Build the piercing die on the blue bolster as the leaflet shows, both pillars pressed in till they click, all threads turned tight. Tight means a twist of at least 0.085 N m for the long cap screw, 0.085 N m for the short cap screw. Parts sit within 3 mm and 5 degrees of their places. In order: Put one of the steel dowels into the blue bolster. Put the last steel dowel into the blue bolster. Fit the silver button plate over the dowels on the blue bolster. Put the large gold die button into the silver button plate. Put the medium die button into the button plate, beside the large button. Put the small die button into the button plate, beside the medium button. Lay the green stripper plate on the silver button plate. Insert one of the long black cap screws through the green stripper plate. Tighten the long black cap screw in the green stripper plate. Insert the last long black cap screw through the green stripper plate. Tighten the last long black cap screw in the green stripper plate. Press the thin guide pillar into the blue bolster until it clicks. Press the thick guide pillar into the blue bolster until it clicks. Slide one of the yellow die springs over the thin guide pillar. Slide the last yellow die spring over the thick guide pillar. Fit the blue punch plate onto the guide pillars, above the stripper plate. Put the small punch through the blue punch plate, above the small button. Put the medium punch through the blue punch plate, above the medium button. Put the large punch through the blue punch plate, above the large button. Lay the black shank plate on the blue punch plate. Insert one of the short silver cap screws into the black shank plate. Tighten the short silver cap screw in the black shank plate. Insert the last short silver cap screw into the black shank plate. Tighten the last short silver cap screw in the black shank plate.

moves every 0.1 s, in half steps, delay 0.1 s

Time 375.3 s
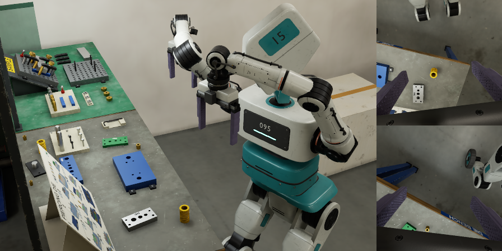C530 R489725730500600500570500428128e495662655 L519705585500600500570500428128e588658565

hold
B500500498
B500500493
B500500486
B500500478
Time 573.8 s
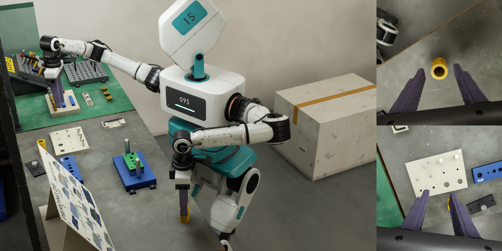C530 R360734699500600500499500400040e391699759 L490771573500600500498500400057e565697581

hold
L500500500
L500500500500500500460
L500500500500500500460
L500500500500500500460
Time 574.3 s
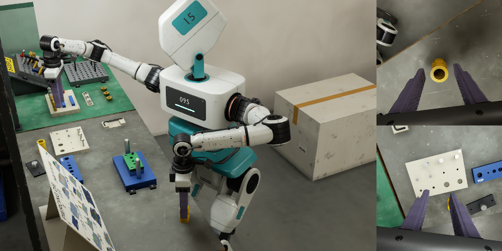C530 R360734699500600500499500400040e392699759 L490773573500600500498500400057e565698580

L500500500500500500460
L500500500500500500466
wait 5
L500494500
L497486502
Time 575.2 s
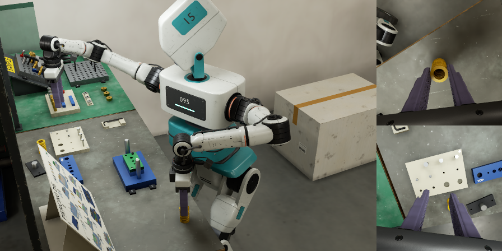C530 R360734699500600500499500400040e391699759 L491773573500600500498500400033e565698580

L485468517
L470452535e474468508
L457446554e461462510
L446450566e447464511
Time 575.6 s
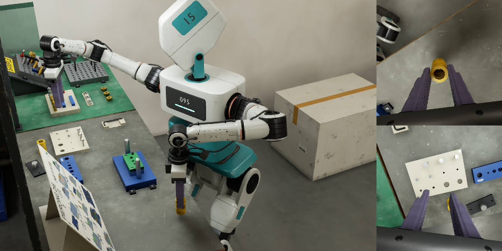C530 R360734699500600500499500400040e391699759 L486765578500600499498499400033e562694581

L441454569e441464513
L441454569e439466517
L442454568e440466522
L442454568e439468524
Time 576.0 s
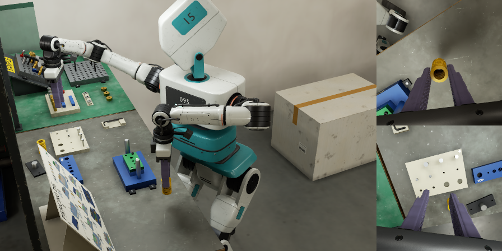C530 R360734699500600500499500400040e391699759 L473755594500600499498499400033e549686584

L441452569e437468528
L442454571e436470534
L442454571e436472538
L441456569e436476541
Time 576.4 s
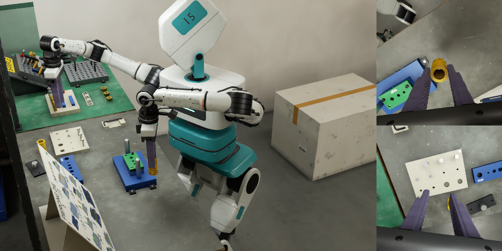C530 R360734699500600500499500400040e391699759 L461745609500600500498500400033e535679591

L441466569e437482543
L444482567e439488542
L461510546e459500525
L480528523e480508506
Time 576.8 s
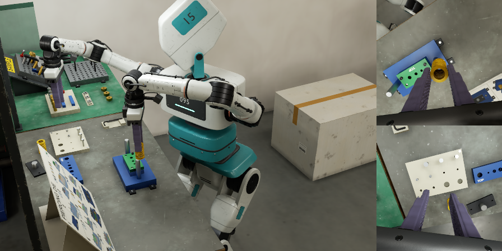C530 R360734699500600500499500400040e391699759 L448739624501600499498499400033e521675600

L493524507e493508497
hold
hold
hold
L500504500
